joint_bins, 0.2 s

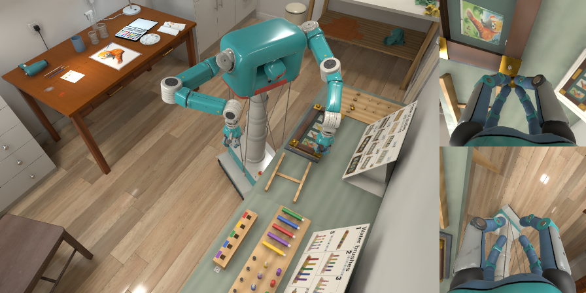R joints 54 90 -53 122 94 -85 -142, 365 -393 161, 0 -1 -100, -99 -13 1, 36, tips 0 -25 123, 24 0 123, 0 25 123, -25 0 123. L joints 92 3 -94 30 -74 76 133, 568 2 80, 1 -1 -100, 1 100 -1, 12, tips 0 12 122, 13 0 122, 0 -13 123, -14 0 122. Torso joints 464. Base. Camera 1181 -839 1246, -58 27 -77, 47 88 -4

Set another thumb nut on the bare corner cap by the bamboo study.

128 128 128 128 128 128 128 74 128 128 128 128 128 128 128 128 128 128 128 128 128 130 128 132 128 127 130 0 128 128 128 128 128 128 128 128 128 128 128 128 128 128 128 128
